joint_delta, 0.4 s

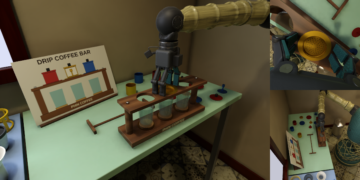R joints 112 37 83 118 109 88 -117, 599 -41 160, -1 0 -100, 28 -96 0, 94. Torso joints 460. Camera 210 367 433, 74 -50 -45, -58 -82 -3

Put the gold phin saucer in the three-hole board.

R517514507474519523475500
